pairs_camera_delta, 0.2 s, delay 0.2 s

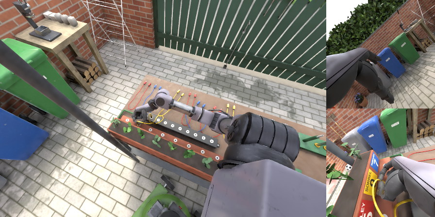R -150 90 747, -28 96 6, -83 -27 49, 0, tips 15 40 108, 21 53 110, 5 45 63, -12 43 56, -28 40 51. L -374 525 441, -50 20 84, 66 72 21, 96, tips 15 12 123, 26 -105 124, 5 -106 125, -16 -106 122, -40 -102 103. Base. Head -63 60. Camera 782, 0 -50 -87

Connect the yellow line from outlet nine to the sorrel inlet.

R: position x=+1 y=-3 z=+0 rotation rx=-0.1 ry=-0.1 rz=+0.1 grip=+5 thumb thumb_x=+1 thumb_y=-7 thumb_z=+1 index index_x=+1 index_y=+7 index_z=+0 middle middle_x=+0 middle_y=-2 middle_z=+11 ring ring_x=+0 ring_y=-3 ring_z=+9 little little_x=+1 little_y=-3 little_z=+8 | L: position x=+0 y=+0 z=+0 | base forward=+0 left=+0 turn_left=+0.0 | head pan=+0.1 tilt=+0.0
